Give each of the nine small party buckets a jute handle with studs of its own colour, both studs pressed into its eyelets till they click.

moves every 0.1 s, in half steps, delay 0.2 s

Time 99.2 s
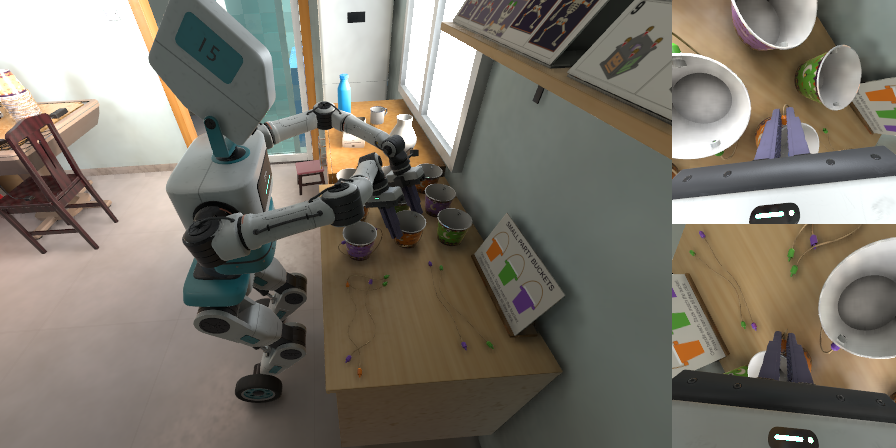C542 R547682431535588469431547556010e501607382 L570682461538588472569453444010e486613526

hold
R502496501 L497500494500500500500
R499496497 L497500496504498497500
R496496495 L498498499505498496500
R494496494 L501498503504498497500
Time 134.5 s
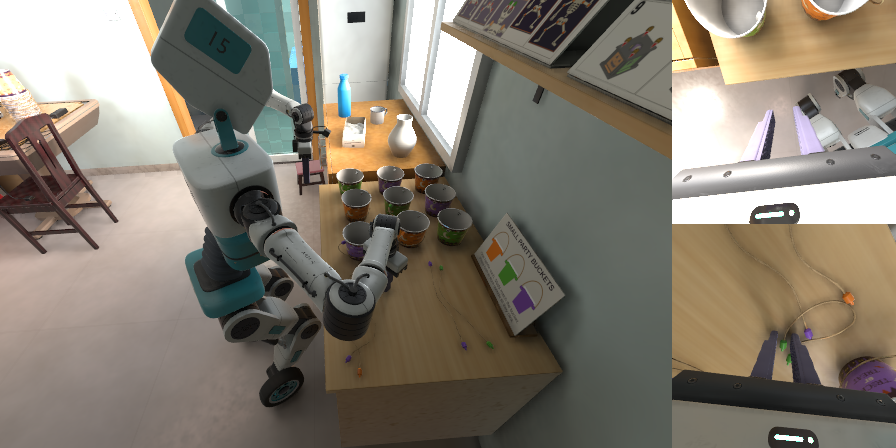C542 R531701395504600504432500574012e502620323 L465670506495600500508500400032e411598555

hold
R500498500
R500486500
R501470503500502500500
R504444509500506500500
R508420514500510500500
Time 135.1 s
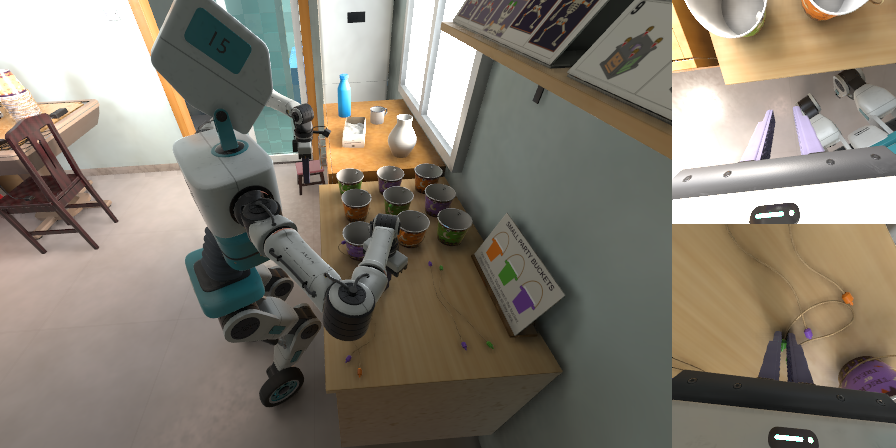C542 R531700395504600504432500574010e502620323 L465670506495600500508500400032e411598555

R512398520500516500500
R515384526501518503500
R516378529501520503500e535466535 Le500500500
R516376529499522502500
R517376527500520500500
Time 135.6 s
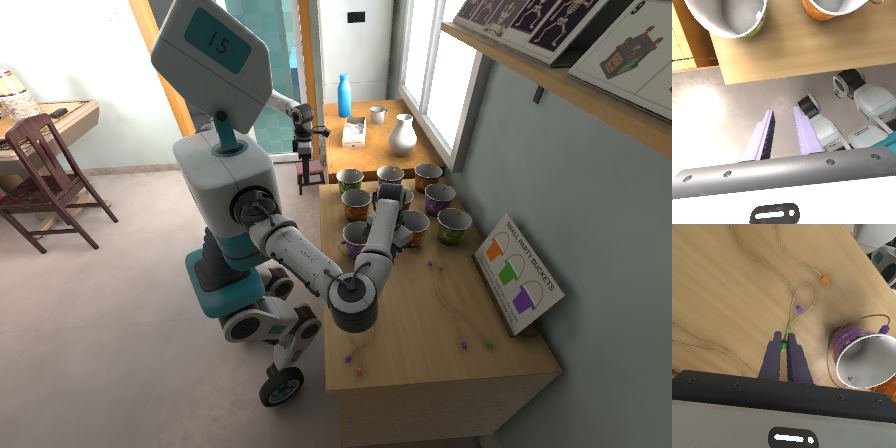C542 R534676399504600504441499581010e506617326 L465670506495600500508500400032e411598555

R515378526500518500500
R513378523499516502500
R509380516499512502500e521444545
R504388509500506500500e502432530
R503398504e484418521
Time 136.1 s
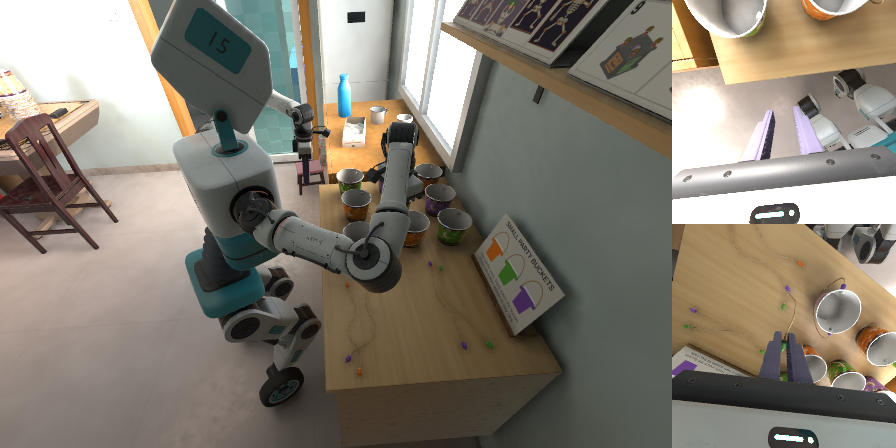C542 R538641406504600503457499590010e515605339 L465670506495600500508500400032e411598555

R501398503500502500500e469406520
R497392505e458398523
R485402515500504500500e455406528
R470424529500506500500e463424535
R460452544498508499500e475446534
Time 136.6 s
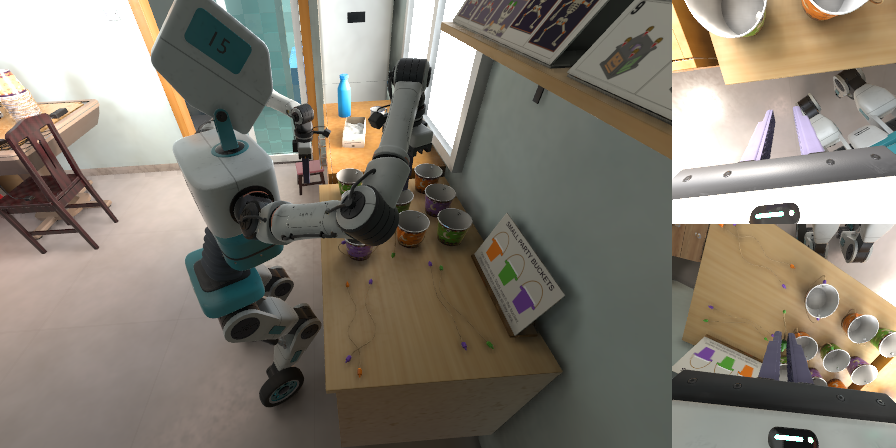C542 R538611408503600503460498592010e510581346 L465670506495600500508500400032e411598555

R450478555500510500500e485462533
R443494558499510502500e488472530
R442498560501510503500e489474533
R442500560501512503500e488474534
R442500560501512503500e487474536
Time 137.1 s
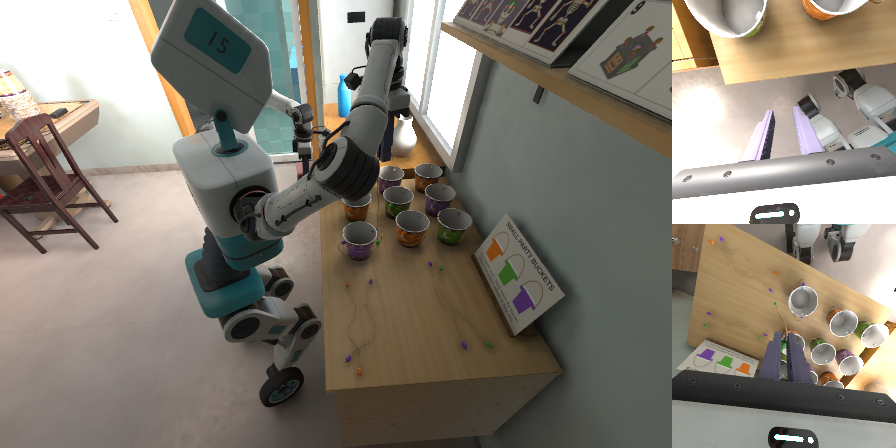C542 R526599420503600502468499595010e503566356 L465670506495600500508500400032e411598555

R442500560501510503500e487472541
R442502560499510502500e485474544
R442502560499512502500e482474545
R441500562501512503500e481476547
R442502560501510503500e479478548
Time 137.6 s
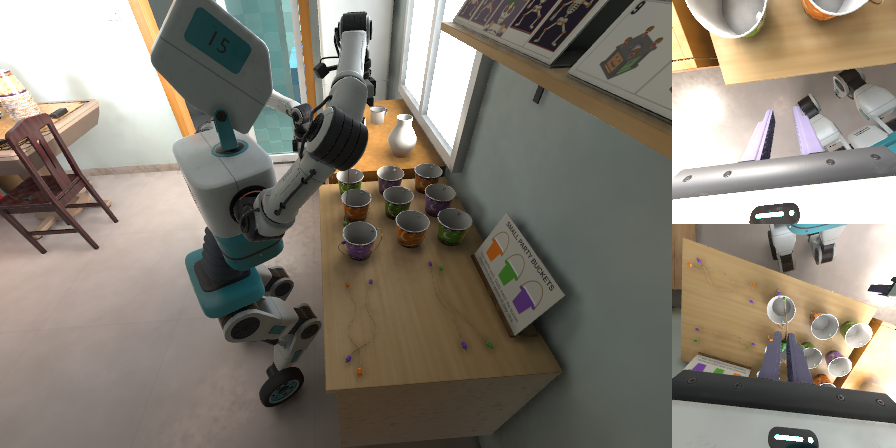C542 R510599437502600501478500598010e499558367 L465670506495600500508500400032e411598555

R442510560501510503500e479480548
R448526554501510503500e484486542
R458548543499508502500
R473568529500506500500 L500500500
R487584516e532520504
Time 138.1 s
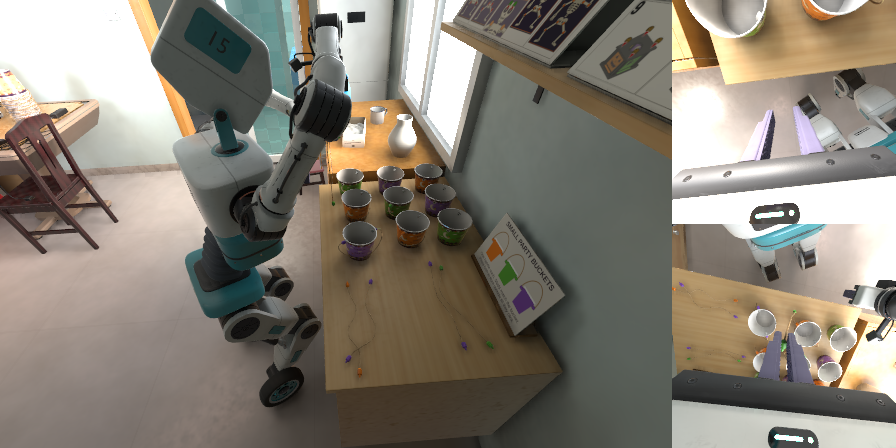C542 R494602453501600500489500599010e493552380 L465670506495600500508500400032e411598555

R503592506
R517594502
R540596501
R571596504502500501500e544536503
R600596509e546542507
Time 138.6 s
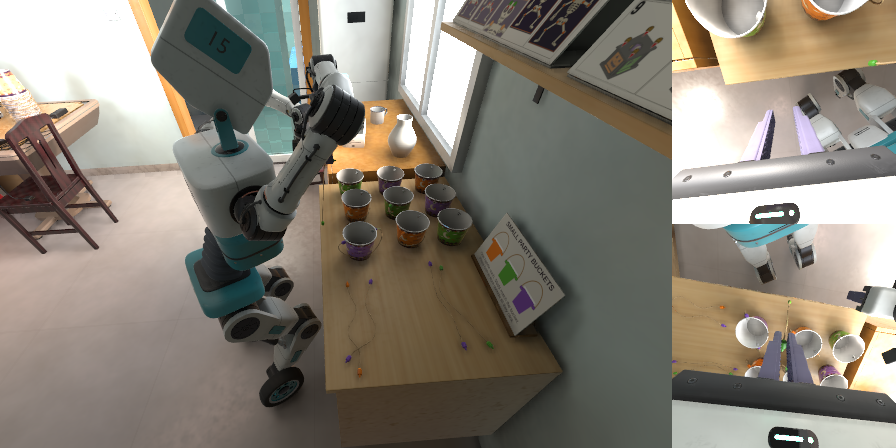C542 R491622458501600499492501600010e500557384 L465670506495600500508500400032e411598555

R622594510e551552512
R633586511e549556518
R636574510e543556521
R622554510
R598532508e530548516
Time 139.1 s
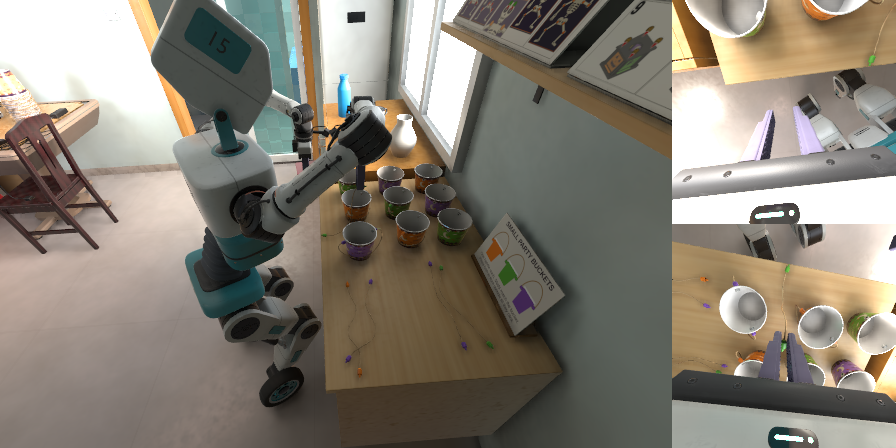C542 R520651460499600500492500600010e514570387 L465670506495600500508500400032e411598555

R568514505e522538510
R538504502
R515498501
hold
hold
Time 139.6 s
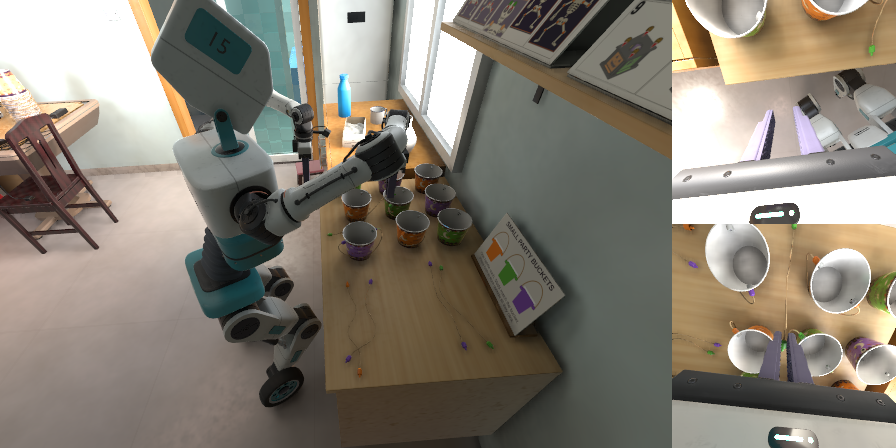C542 R543661462500600500492500600010e521582391 L465670506495600500508500400032e411598555

R500500500
hold
hold
L507500488
L516500475
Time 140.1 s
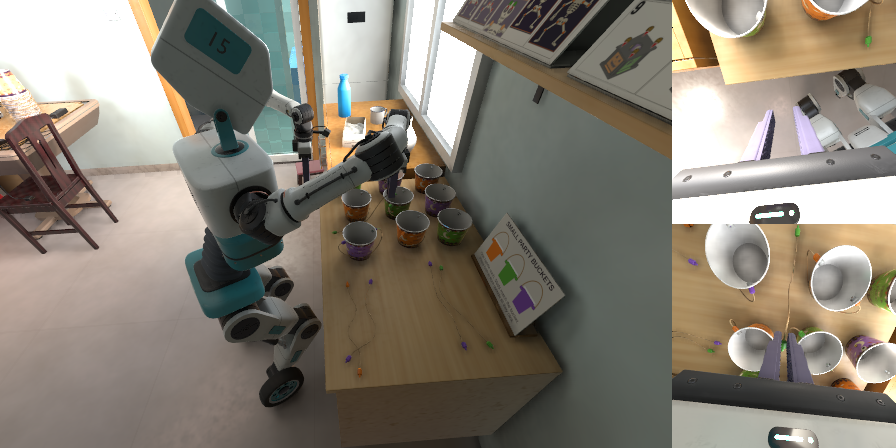C542 R543660462500600500492500600010e521582391 L465670506495600500508500400032e411598555

L530500453500498500500
L543502430e575484459
L556506410500496500500
L564514396500496500500
L567538389500496500500
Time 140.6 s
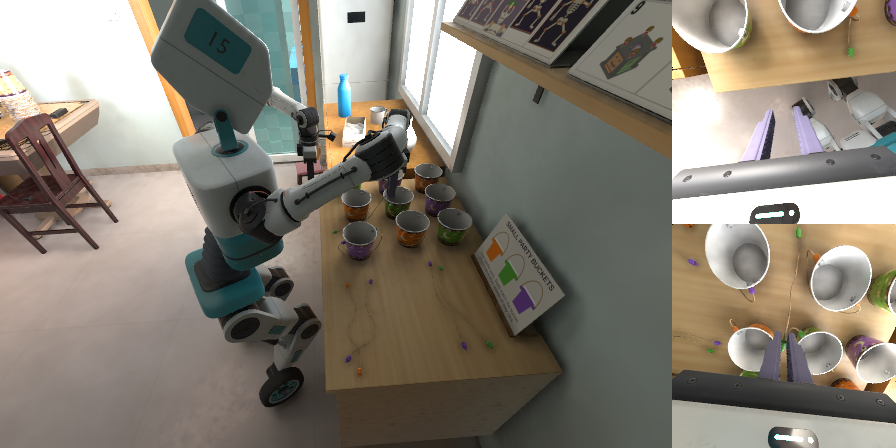C542 R543660462500600500492500600010e521581391 L471670496495600500509500400032e423596550

L568562391498494499500
L559580404
L549582422499498497500
L534564446
L521540466499498497500
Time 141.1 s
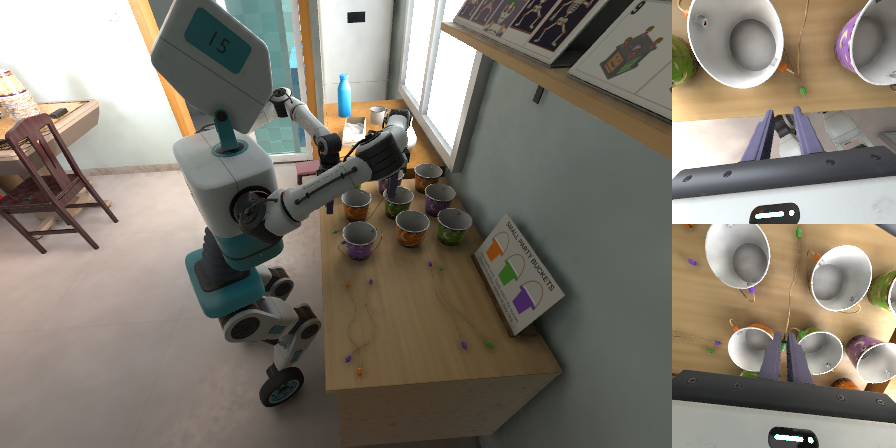C542 R543660462500600500492500600010e521581391 L489683467493600499513500401032e450602527

L512518486
hold
hold
hold
L501506503500494500497
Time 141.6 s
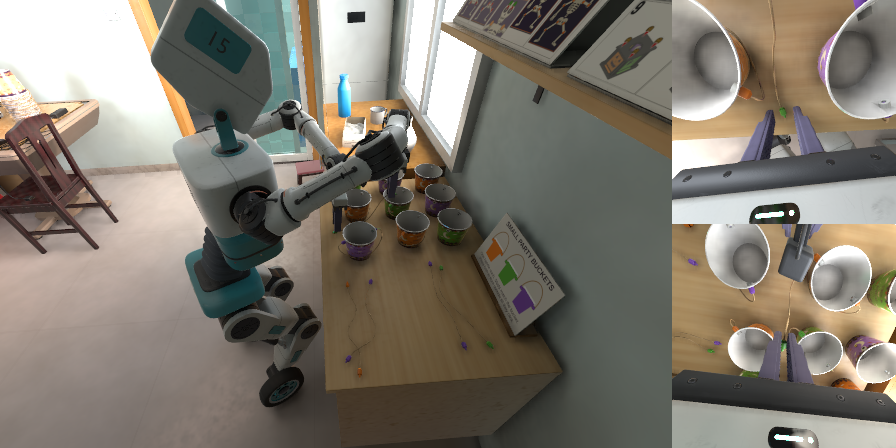C542 R543660462500600500492500600010e521581391 L494693458494600500515500401032e456608518

L501514503500486500491
L502524505500478500500
L503532506501472498490
L502530505498478499500
L499522502498490499500
